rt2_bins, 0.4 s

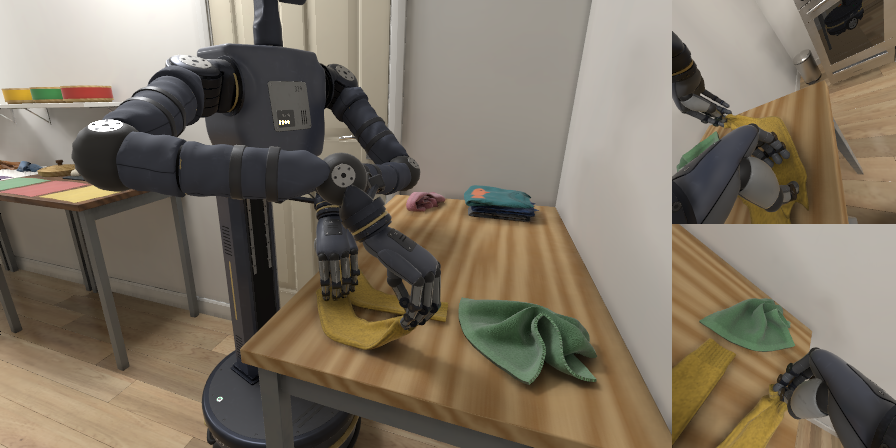R 599 -218 867, -1 -1 -100, 96 29 -1, 0, tips 14 52 120, 23 54 125, 3 54 125, -13 49 122, -28 50 109. L 395 -177 820, 2 -2 -100, -74 67 -3, 33, tips 15 -23 124, 21 -71 125, 4 -71 125, -12 -72 122, -28 -74 109. Base. Camera 839 -647 1172, -63 71 -32, 75 66 -2

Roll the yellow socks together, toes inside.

0 128 128 128 128 128 128 255 128 128 128 128 128 128 128 128 128 128 128 128 128 128 128 128 128 123 128 128 128 165 128 128 128 128 128 128 128 128 128 128 128 128 128 128 128 128 128 128
